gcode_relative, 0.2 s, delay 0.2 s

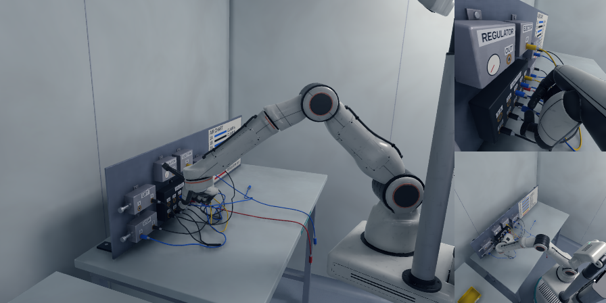R 724 236 936, 52 0 -86, 28 -94 17, 0, tips 25 52 154, 26 78 157, 9 64 88, -14 61 79, -32 60 72. Base. Camera -176 1068 1471, 62 -74 -26, -76 -64 1

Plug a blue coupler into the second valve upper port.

G91 G1 X9.3 Y1.2 Z0.0 A-0.5 B0.7 C-0.8 S0.0
M100 (index) 1.0 -0.9 0.1
